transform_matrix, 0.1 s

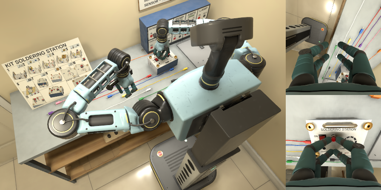R 521 -81 96, 1 -1 -100, 9 -100 1, 7, tips 18 -11 131, 19 12 131, -19 5 130, -19 -6 130. L 295 240 221, 0 0 -100, 94 34 0, 21, tips 18 18 131, 19 -19 131, -19 -19 131, -19 19 131. Base. Camera -211 353 963, 51 -20 -84, -43 -90 -5
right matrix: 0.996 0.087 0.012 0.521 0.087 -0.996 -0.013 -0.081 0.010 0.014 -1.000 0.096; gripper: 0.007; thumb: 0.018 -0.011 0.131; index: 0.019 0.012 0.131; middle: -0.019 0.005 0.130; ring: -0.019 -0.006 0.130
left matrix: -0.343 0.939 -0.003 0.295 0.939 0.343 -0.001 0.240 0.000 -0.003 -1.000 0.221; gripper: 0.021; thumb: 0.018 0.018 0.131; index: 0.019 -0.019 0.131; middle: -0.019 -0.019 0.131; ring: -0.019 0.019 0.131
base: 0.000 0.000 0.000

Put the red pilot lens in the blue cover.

right matrix: 0.996 0.087 0.012 0.521 0.087 -0.996 -0.013 -0.080 0.011 0.014 -1.000 0.089; gripper: 0.000; thumb: 0.018 0.002 0.125; index: 0.019 -0.007 0.122; middle: -0.019 -0.010 0.122; ring: -0.019 0.011 0.121
left matrix: -0.343 0.939 -0.003 0.296 0.939 0.343 0.000 0.240 0.001 -0.003 -1.000 0.221; middle: -0.019 -0.018 0.131
